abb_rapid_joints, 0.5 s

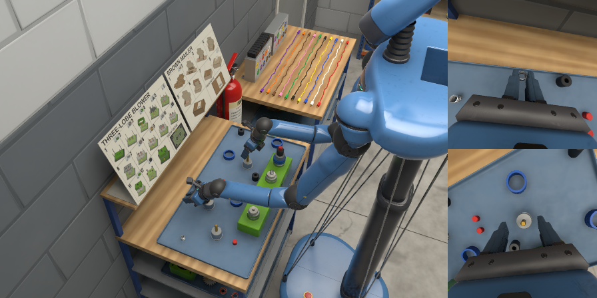R joints -20 7 93 -11 -83 -147, 533 -100 108, 33 -8 -94, -24 -97 0, 62. L joints 5 15 69 10 -40 166, 679 246 84, 71 -5 -71, -6 -100 0, 17. Torso joints 809. Base. Camera 41 1214 1557, 30 -63 -71, -91 -41 -2
T_ROB_R: MoveAbsJ [-19.5,7.2,93.1,-11.1,-83.4,-146.7], vmax, fine, tool0;
T_ROB_R: g_MoveTo 61.8;
T_ROB_L: MoveAbsJ [5.2,15.2,68.8,10.0,-39.7,166.1], vmax, fine, tool0;
T_ROB_L: g_MoveTo 17.3;
Set_torso [808.7];
Set_base [0.0,0.0,0.0];

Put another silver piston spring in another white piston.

T_ROB_L: MoveAbsJ [1.9,-1.5,97.0,10.9,-51.6,164.6], vmax, fine, tool0;
T_ROB_L: g_MoveTo 11.8;
Set_base [-0.2,0.1,0.0];
